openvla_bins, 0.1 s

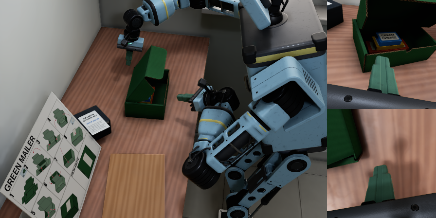R -159 -213 1818, -15 81 57, -99 -16 -3, 0. L 68 -46 1573, -80 -6 60, 52 -56 64, 0. Base. Camera 1982, 2 -74 -67

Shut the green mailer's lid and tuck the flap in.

126 140 114 133 136 122 0 127 116 134 130 120 127 0 128 128 128
